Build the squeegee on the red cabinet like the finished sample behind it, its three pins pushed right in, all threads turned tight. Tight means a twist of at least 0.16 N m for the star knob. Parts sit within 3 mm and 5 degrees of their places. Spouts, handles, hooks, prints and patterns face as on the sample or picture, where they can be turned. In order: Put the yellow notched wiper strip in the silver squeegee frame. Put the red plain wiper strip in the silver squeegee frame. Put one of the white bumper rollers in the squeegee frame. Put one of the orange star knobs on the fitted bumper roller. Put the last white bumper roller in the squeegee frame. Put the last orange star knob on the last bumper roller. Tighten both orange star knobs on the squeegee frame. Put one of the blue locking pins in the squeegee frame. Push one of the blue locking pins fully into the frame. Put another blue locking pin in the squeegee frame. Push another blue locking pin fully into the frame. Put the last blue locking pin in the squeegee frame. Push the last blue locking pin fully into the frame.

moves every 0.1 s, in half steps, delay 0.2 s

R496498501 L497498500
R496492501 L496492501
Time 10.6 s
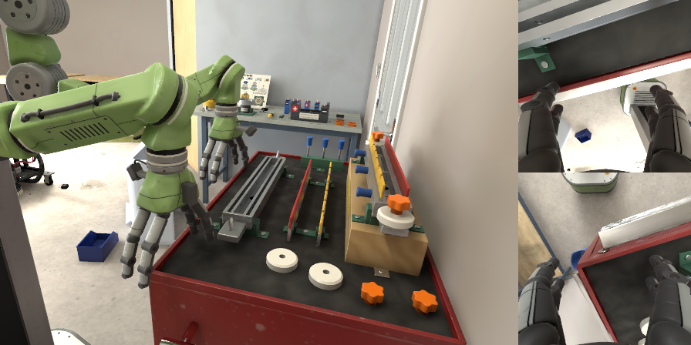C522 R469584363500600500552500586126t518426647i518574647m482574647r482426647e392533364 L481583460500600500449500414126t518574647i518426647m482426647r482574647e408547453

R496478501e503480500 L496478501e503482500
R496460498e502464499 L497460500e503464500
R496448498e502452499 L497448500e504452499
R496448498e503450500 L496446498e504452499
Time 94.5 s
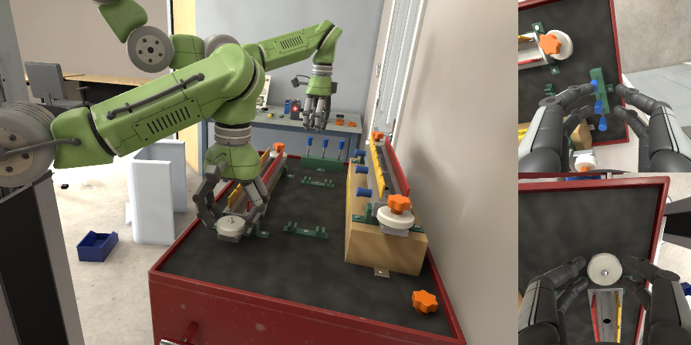C522 R492576378500600502403500526053t518466647i518534646m482534647r482466647e422535351 L546558496500600499544500590030t519523646i518477646m482477646r482523647e475509469

R526480479506526501500t500503499i500495499m500495499r500505499
R535490473507532500500t500513497i500481495m500481495r500520495
R538498470507536500500t500503500i500497500m500497500r500503500
R540500469507538500500t500503501i500498501m500498501r500502501
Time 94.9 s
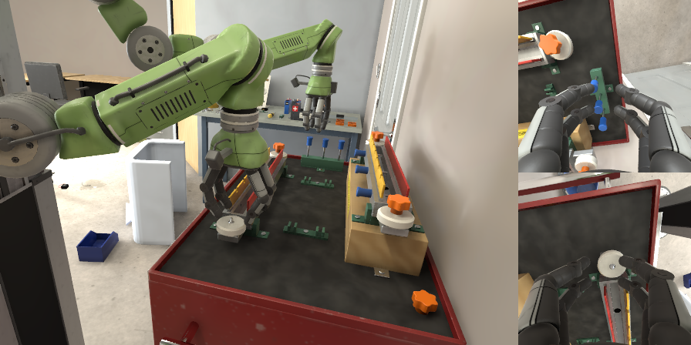C522 R496570376501600505407499538039t518472647i518528647m482528647r482472647e426532351 L546558496500600499544500590030t519523646i518477646m482477646r482523647e475509469

R537500469506540498500t500505500i500493499m500493499r500507499
R537498469506540498500t500500501i500501501m500501501r500499501
R537500469507538500500
R538500470507538500500
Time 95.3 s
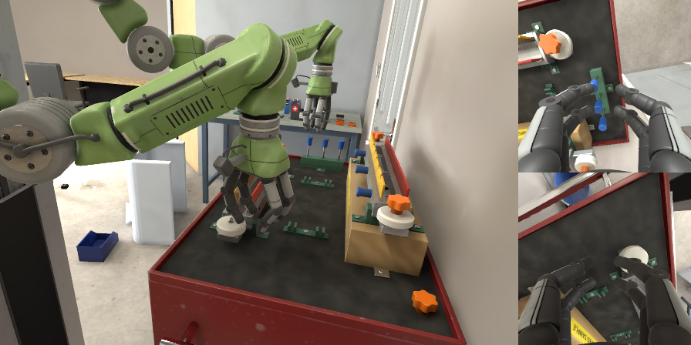C522 R505570370503600509421497561028t518477646i518521646m482521646r482479646e431534351 L546558496500600499544500590030t519523646i518477646m482477646r482523647e475509469

R538500470508538497500t500499500
R538498470508538497500
R538500470507538500500i500501500m500501500r500499500
R538500470507538500500
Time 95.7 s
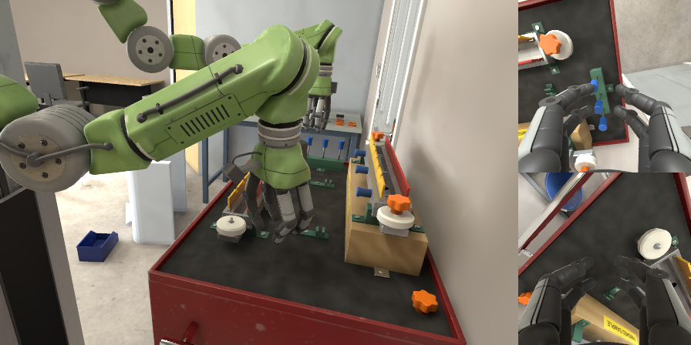C522 R514570364507599514443493582029t518477647i518522647m482522647r482478647e439537349 L546558496500600499544500590030t519523646i518477646m482477646r482523647e475509469

R537500469506538498500
R537498469506538498500
R538498470507538500500
R538500470507538500500
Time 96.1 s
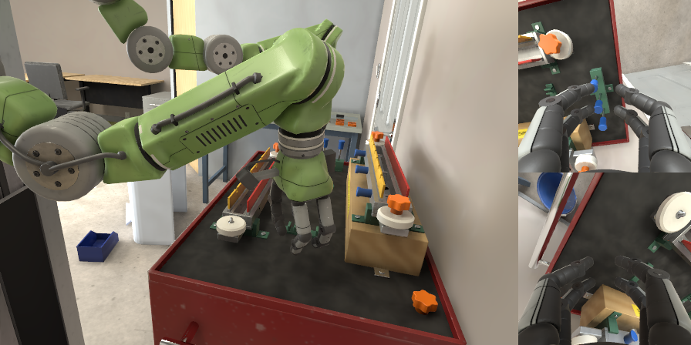C522 R521570358510598516464489593030t518477647i518523647m482523647r482477647e443537347 L546558496500600500544500590030t519523646i518477646m482477646r482523647e475509469

R538500470506538498500
R538500470508538497500
R536498472509538499500
R535498470507540500500
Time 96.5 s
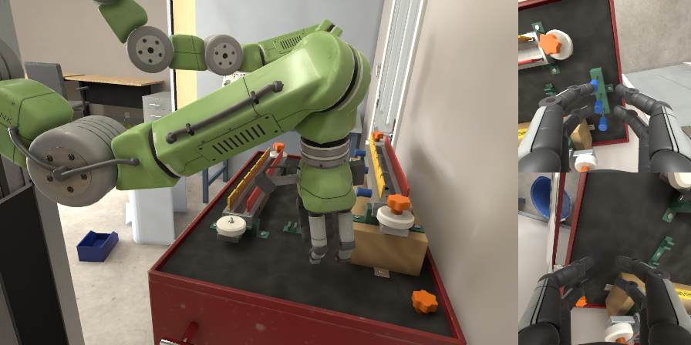C522 R530570353515597517491484598030t518477647i518523647m482523647r482477647e449538345 L546558496500600500544500590030t519523646i518477646m482477646r482523647e475509469

R536500472506540498500
R538500470506538498500
R538500470507538500500
R538498470507538500500
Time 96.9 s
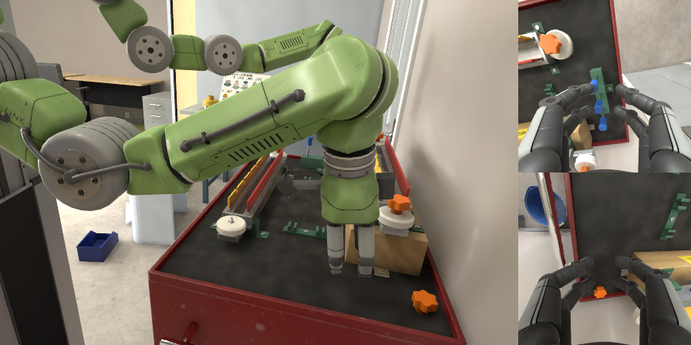C522 R538570347520596518518479596030t518477647i518523647m482523647r482477647e454537343 L546558496500600500544500590030t519523646i518477646m482477646r482523647e475509469

R541504475506536498500
R550510481506530498500
R559518490504522499500
R565522498502512499500
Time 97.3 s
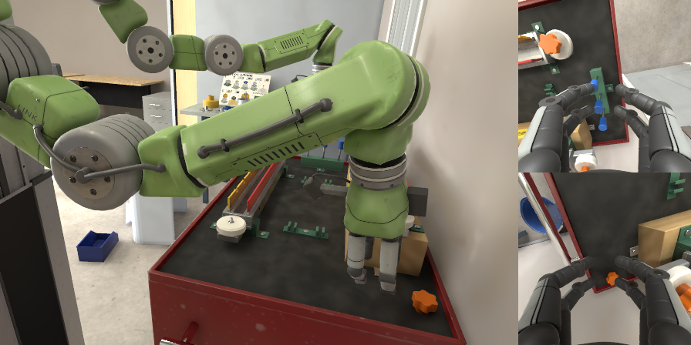C522 R549571341525595516545474585030t518477647i518523647m482523647r482477647e461535340 L546558496500600500544500590030t519523646i518477646m482477646r482523647e475509469

R561524503
R545518505500502497500
R525510504
hold
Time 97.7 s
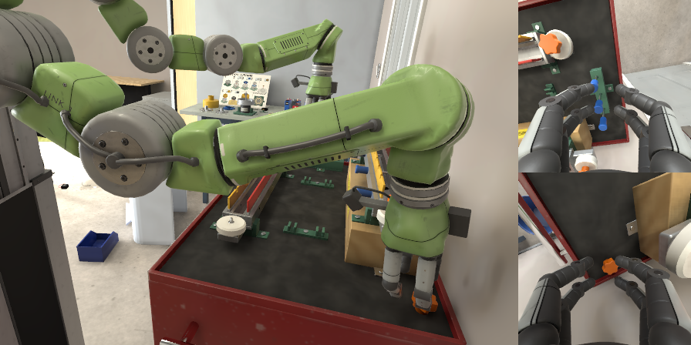C522 R560575340526595516551473581030t518477647i518523647m482523647r482477647e468530340 L546558496500600500544500590030t519523646i518477646m482477646r482523647e475509469

hold
hold
hold
R499500498
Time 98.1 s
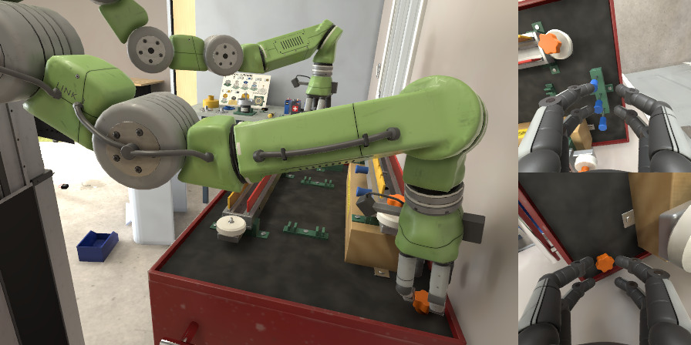C522 R564577341527595516552472581030t518477647i518523647m482523647r482477647e471528340 L546558496500600500544500590030t519523646i518477646m482477646r482523647e475509469

hold
hold
hold
hold
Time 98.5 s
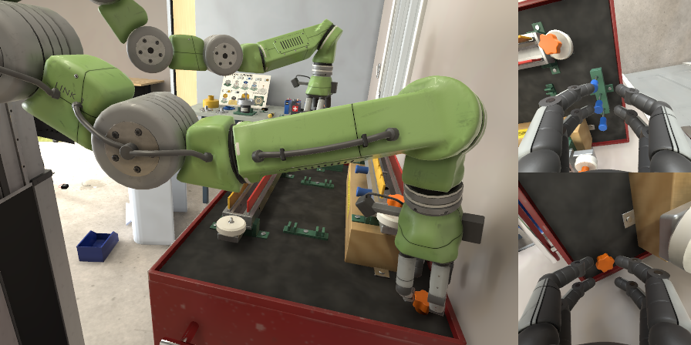C522 R564577341527595516552472581030t518477647i518523647m482523647r482477647e471528340 L546558496500600500544500590030t519523646i518477646m482477646r482523647e475509469

hold
R497496500
R497494500
hold
hold
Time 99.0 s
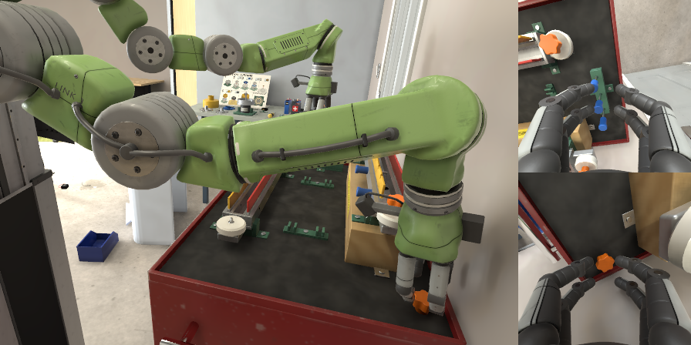C522 R564577341527595516552472581030t518477647i518523647m482523647r482477647e471528340 L546558496500600500544500590030t519523646i518477646m482477646r482523647e475509469

R498508501e508506501
R502516503
R505526507
R509528506499498498500
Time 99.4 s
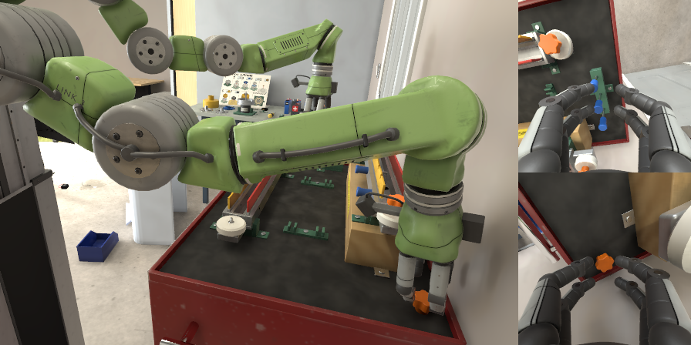C522 R564579341527595516552472581030t518477647i518523647m482523647r482477647e471529340 L546558496500600500544500590030t519523646i518477646m482477646r482523647e475510469

R506526505
R502516503500500500500t500503500i500497500m500497500r500503500
R500506500t500509500i500491500m500491500r500509500
R497504500t500505500i500496500m500496500r500504500
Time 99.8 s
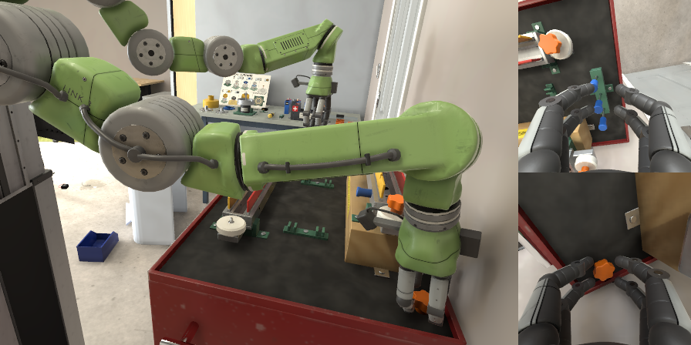C522 R566583343527595516551472582030t518477647i518523647m482523647r482477647e472529340 L546558496500600500544500590030t519523646i518477646m482477646r482523647e475510469

Rt500505499i500492498m500492498r500508498
R497500500t500508497i500488496m500488496r500512496
Rt500506498i500490497m500490497r500510497
Rt500507498i500493498r500506498
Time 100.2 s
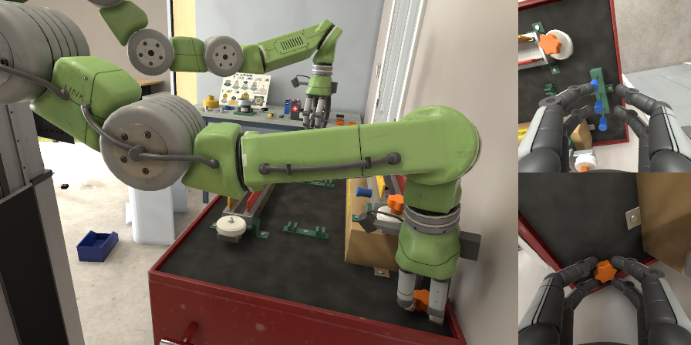C522 R566584343527595516551472581017t518483647i518516646m482517646r482485646e472529340 L546558496500600500544500590030t519523646i518477646m482477646r482523647e475510469

hold
hold
R496492498
R492480496
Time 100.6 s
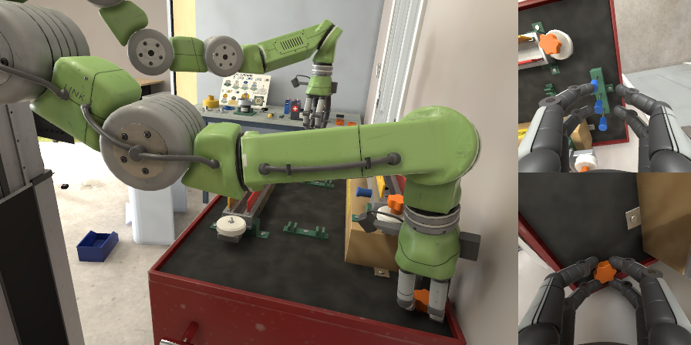C522 R566584343527595516551472581013t518484646i518514646m482514646r482488645e472529340 L546558496500600500544500590030t519523646i518477646m482477646r482523647e475510469

R487460492
R480444490
R476430487i500493497m500493497r500506498
R472424488t500506498i500492497m500491497r500507498
